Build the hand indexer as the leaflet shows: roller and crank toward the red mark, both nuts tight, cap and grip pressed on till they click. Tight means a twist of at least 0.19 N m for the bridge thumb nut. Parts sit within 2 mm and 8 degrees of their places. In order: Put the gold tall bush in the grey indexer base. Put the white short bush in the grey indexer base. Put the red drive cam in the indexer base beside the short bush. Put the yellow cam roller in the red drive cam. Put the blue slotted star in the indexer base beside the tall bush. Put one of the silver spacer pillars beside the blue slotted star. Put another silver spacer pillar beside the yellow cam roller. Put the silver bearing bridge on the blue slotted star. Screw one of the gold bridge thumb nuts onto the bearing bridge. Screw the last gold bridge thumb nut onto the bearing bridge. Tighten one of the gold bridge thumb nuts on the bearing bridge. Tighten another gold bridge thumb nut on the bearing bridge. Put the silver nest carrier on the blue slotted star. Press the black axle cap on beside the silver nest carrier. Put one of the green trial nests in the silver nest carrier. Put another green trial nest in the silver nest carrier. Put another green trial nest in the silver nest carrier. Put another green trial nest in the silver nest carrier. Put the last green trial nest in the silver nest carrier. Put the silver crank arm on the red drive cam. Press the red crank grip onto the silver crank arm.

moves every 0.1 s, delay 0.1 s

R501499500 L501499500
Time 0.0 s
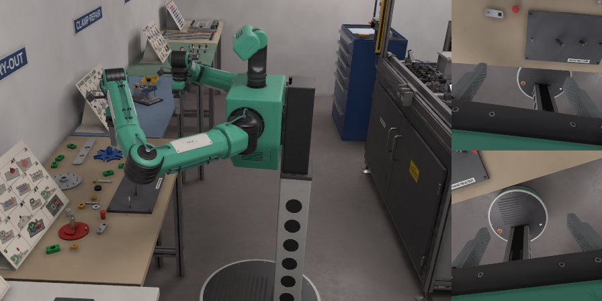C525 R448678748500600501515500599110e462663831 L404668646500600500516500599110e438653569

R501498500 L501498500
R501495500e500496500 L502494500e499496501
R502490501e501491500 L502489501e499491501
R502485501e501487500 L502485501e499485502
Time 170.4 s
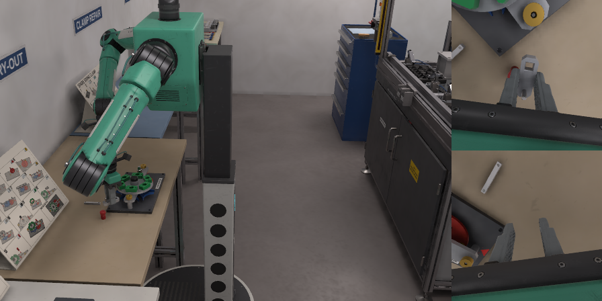C525 R369724729500600499430501571035e372619808 L392728640500600500558500418021e399653550

L505493516500519500500
L505493516501518500500
L506493516500518500500
L506492517500519500500
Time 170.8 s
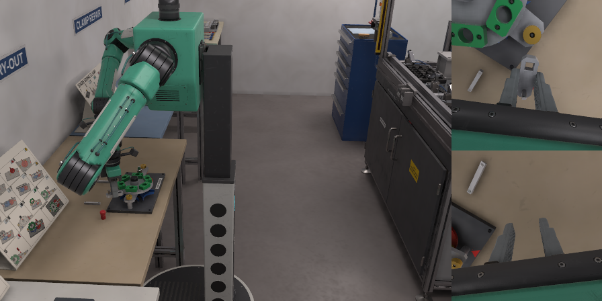C525 R368724731500600500431500572035e372619809 L394725646500600501535500406021e394654554

L506493518500519499500
L505493518500519500500
L505494517500518500500e481501519
L506495518500518500500
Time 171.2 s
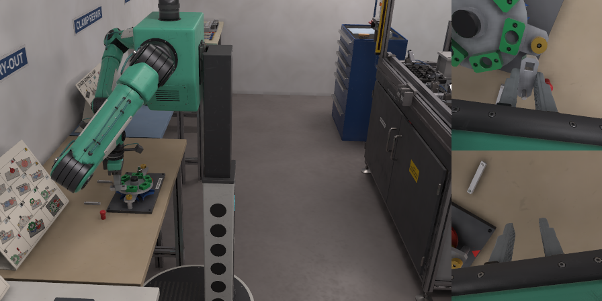C525 R368724731500600500431500572035e372619809 L396723654501600500507500400021e387656561

L506496518500519500500
L506495518500519500500
L505495518500518500500
L505496518500518500500
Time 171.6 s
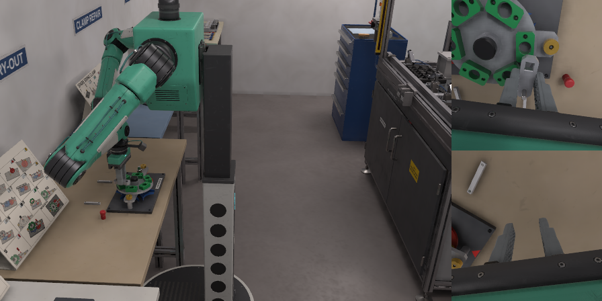C525 R368724731500600500431500572035e372619809 L398720662500600500475500403021e378658573

L506496518500519500500
L506496518501519500500
L506496519501519500500
L506496519500519500500
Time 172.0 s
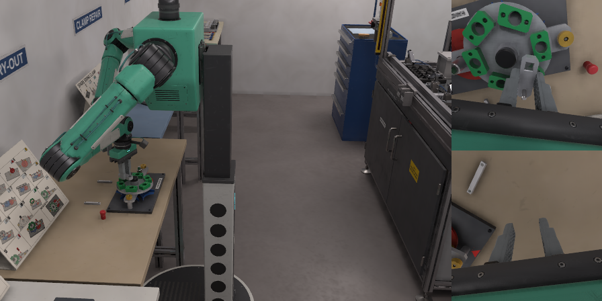C525 R368724731500600500431500572035e372619809 L400719670500600500449500414021e371658583

L506496518500519500500
L505496518500518500500
L506497518500518500500
L506497518500519500500
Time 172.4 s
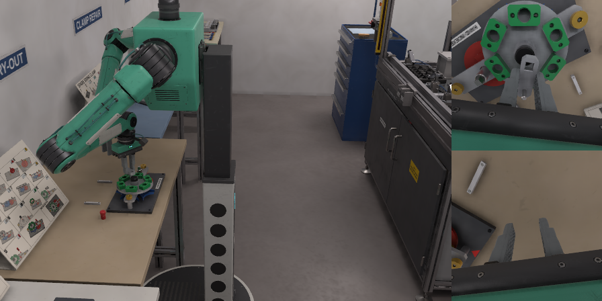C525 R368724731500600500431500572035e372619809 L402718679500600500427500432021e365657595

L506496518500519500500
L505496518500519500500
L506497518501518500500
L506497518501519500500
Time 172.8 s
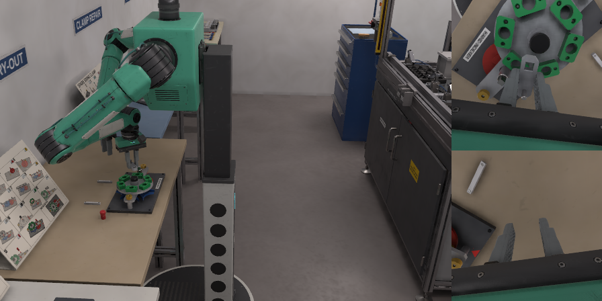C525 R368724731500600500431500572035e372619809 L404717686500600499412500453021e362655604

L506497518500519500500e493495524
L506497518500518500500
L505498518500518500500
L505500516500518500500
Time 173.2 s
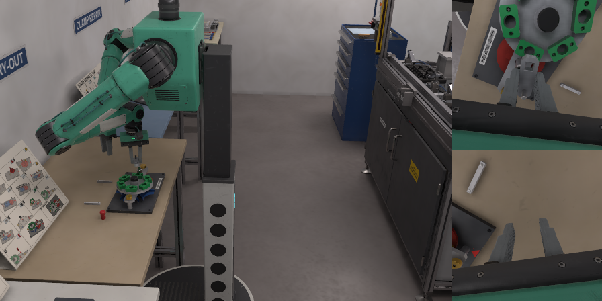C525 R368724731500600500431500572035e372619809 L406716694500600500402500480021e359653615

L505504515501516500500
L504509511501511500500
L503511506500507500500
L503508501
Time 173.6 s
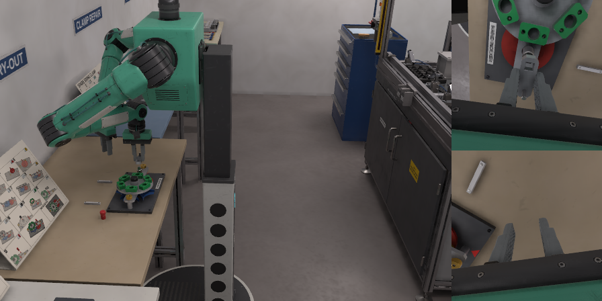C525 R368724731500600500431500572035e372619809 L408718701500600500400500503021e357651624

hold
hold
hold
L500499500
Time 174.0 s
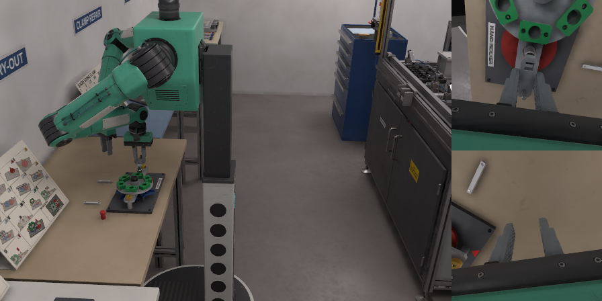C525 R368724731500600500431500572035e372619809 L408720701500600500400500506021e357651625

hold
R501499498 L501499499
hold
hold
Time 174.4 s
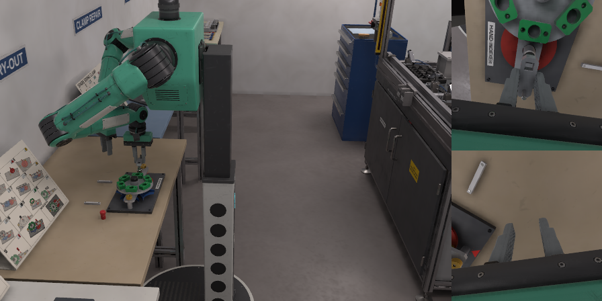C525 R368724730500600500431500572035e372619808 L408720701500600500400500506021e357651625

hold
L501503499
L501507499
L501508499
L501507499
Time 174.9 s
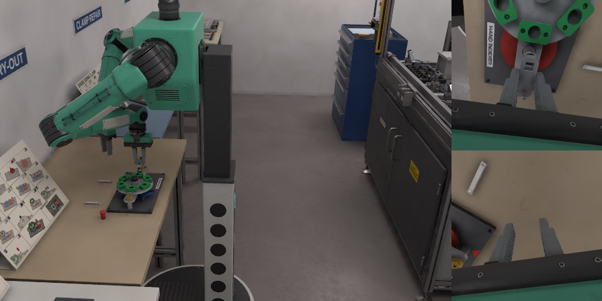C525 R368724730500600500431500572035e372619808 L408722701500600499400500506021e358652625

L501507499
L501506499
L501503499
hold
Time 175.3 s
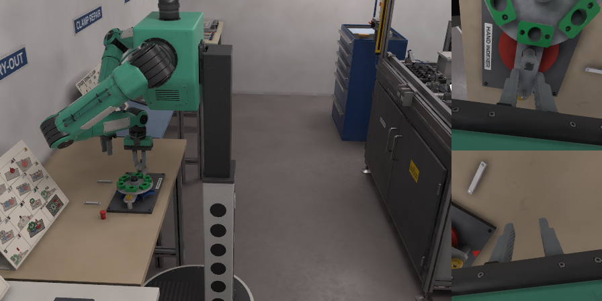C525 R368724730500600500431500572035e372619808 L408725701500600500400500505021e359653625

hold
L501501499500500500510
hold
hold
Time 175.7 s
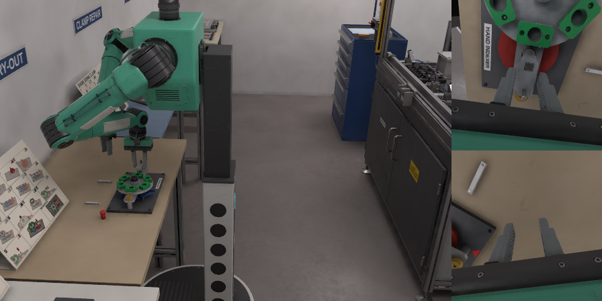C525 R368724730500600500431500572035e372619808 L408725701500600499400500505031e359653625

hold
R502499506500502500500 L501492499
R502499518500506500500 L501481498
R502499530500509500500 L500475495500499500500e494493493
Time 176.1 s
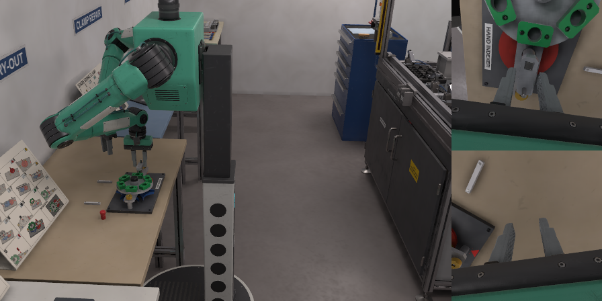C525 R368724733500600500432500574035e373618809 L408723701500600499400500505031e358653625

R503499536500511500500 L497478489500496501500e494493486
R503499534500511500500 L492486477500492501503e495493473
R503499526500508500500 L488496464500488500500
R502499515500505500500 L485503454500485500500
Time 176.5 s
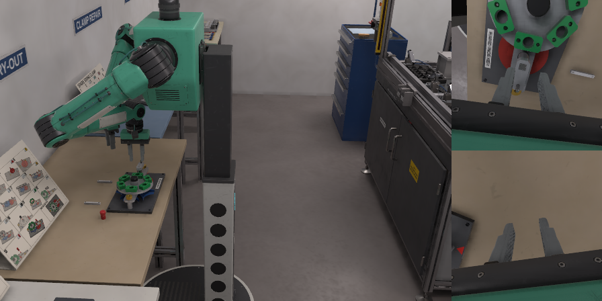C525 R369724749500600499445501584035e385615822 L405716692500600499400500494034e356649614

L483507452500484500500
L483509452500484500500
R501500500 L483510452500484500500
L484510453500484500500
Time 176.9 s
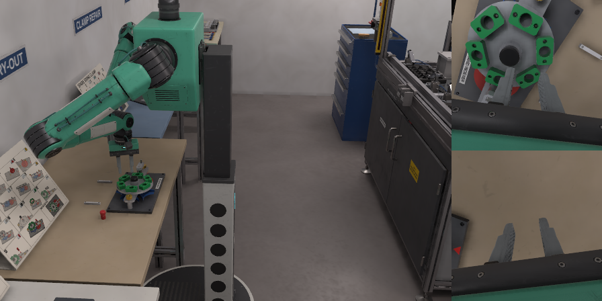C525 R368724750500600499447501585035e386614824 L398719674500600500404500473034e358647595

L484511452500484500500e522489443
L483512453500484500500
L483513454500484500500
L482516456500485501500
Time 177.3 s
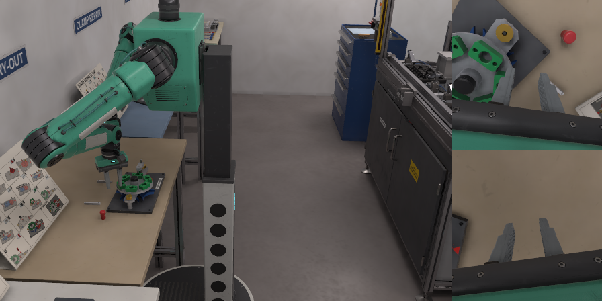C525 R369724750500600499447501585035e387614824 L389725651500600500415500447034e370640565

L484519459500486500500
L488520468500488500500
L493521481500493500500
L497516492500497500500
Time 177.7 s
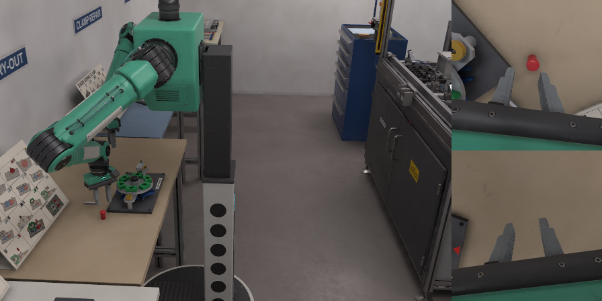C525 R369724750500600499447501585035e387614824 L383732638500600500425501434034e377637555

L500507498
hold
L501499500
hold
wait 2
